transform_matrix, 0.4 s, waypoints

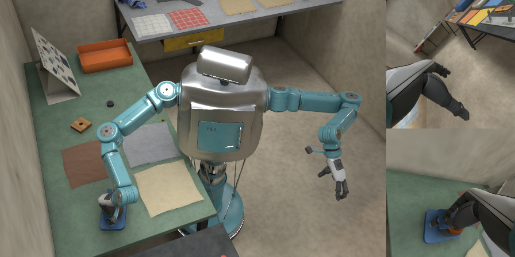R 466 -457 118, 1 0 -100, -50 -86 0, 1, tips 14 36 125, 16 60 126, 6 45 69. L 400 430 282, 0 0 -100, -88 -47 0, 96, tips 15 12 123, 21 -106 124, 4 -106 125. Base. Camera 1261 -132 1512, -68 1 -73, -3 100 3
right matrix: 0.865 -0.502 0.008 0.466 -0.502 -0.865 0.000 -0.457 0.006 -0.004 -1.000 0.118; gripper: 0.001; thumb: 0.014 0.036 0.125; index: 0.016 0.060 0.126; middle: 0.006 0.045 0.069
left matrix: 0.468 -0.884 0.003 0.400 -0.884 -0.468 0.000 0.430 0.002 -0.002 -1.000 0.282; gripper: 0.096; thumb: 0.015 0.012 0.123; index: 0.021 -0.106 0.124; middle: 0.004 -0.106 0.125
base: 0.000 0.000 0.000

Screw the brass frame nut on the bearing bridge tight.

right matrix: 0.864 -0.503 0.008 0.467 -0.503 -0.864 0.001 -0.457 0.006 -0.004 -1.000 0.118; gripper: 0.007; thumb: 0.017 0.032 0.124; index: 0.015 0.064 0.126
